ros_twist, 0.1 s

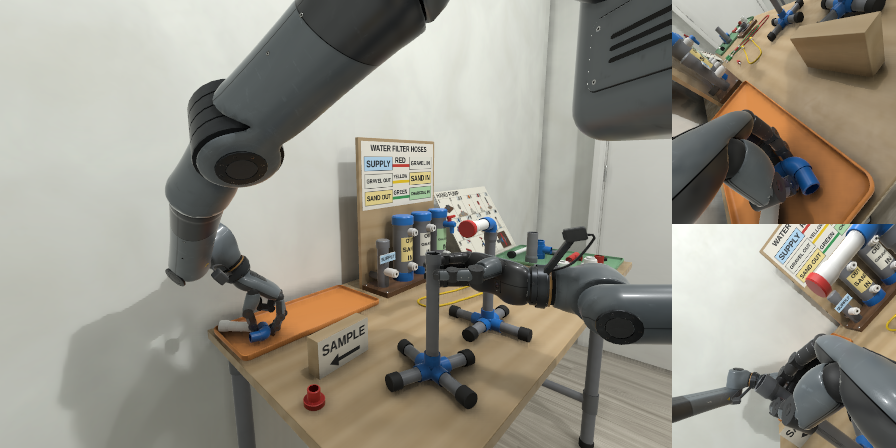R 328 187 186, -17 99 0, 99 17 0, 14, tips 17 31 123, 25 61 124, 6 61 124, -14 61 121. L 476 518 22, 1 11 -99, -44 89 9, 18, tips 16 -29 123, 25 -63 124, 6 -64 125, -13 -40 62. Camera -173 343 351, 99 1 -16, 1 -100 -4

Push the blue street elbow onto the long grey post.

right_twist: {linear: {x: 0.000, y: 0.000, z: 0.000}, angular: {x: 0.00, y: 0.00, z: 0.00}}
right_gripper: {position: 0.000}
right_thumb: {thumb_x: 0.000, thumb_y: 0.000, thumb_z: 0.000}
right_index: {index_x: 0.000, index_y: 0.000, index_z: 0.000}
right_middle: {middle_x: 0.000, middle_y: 0.000, middle_z: 0.000}
right_ring: {ring_x: 0.000, ring_y: 0.000, ring_z: 0.000}
left_twist: {linear: {x: 0.000, y: 0.000, z: 0.000}, angular: {x: 0.00, y: 0.00, z: 0.00}}
left_gripper: {position: 0.003}
left_thumb: {thumb_x: 0.000, thumb_y: 0.000, thumb_z: 0.000}
left_index: {index_x: 0.000, index_y: 0.000, index_z: 0.000}
left_middle: {middle_x: 0.000, middle_y: 0.000, middle_z: 0.000}
left_ring: {ring_x: 0.000, ring_y: 0.000, ring_z: -0.009}
